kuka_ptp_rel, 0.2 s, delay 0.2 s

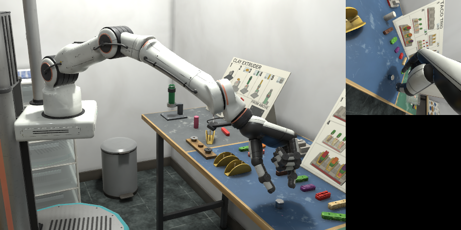R joints 47 61 50 30 31 -108, 710 -635 72, 12 -57 -82, 98 21 -1, 26, tips 21 33 177, 22 100 178, 9 62 105, -14 57 93, -30 55 85. Torso joints 466. Base. Camera 278 -1434 549, 15 94 -32, 99 -16 1

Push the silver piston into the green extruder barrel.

PTP_REL {A1 0.11, A2 2.03, A3 -1.15, A4 1.43, A5 -0.72, A6 -1.24}
GRIP(26.2)
